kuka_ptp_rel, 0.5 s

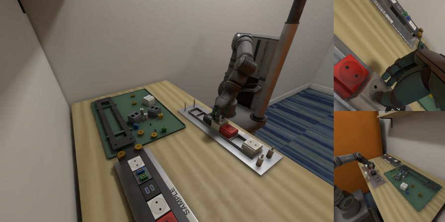R joints -28 -16 15 118 -25 51 53, 356 213 73, 0 0 -100, 100 4 0, 21, tips 13 21 105, 18 56 106, 4 54 106. Torso joints 356. Base. Camera 790 554 453, -40 -73 -55, -87 50 -3

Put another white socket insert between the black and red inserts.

PTP_REL {A1 0.63, A2 0.75, A3 0.91, A4 3.31, A5 -1.69, A6 -3.51, A7 2.74}
GRIP(0.0)
SET_thumb({thumb_x 0.1, thumb_y 4.7, thumb_z -2.5})
SET_index({index_x 0.0, index_y -5.8, index_z -1.5})
SET_middle({middle_x 0.0, middle_y -3.9, middle_z -1.1})
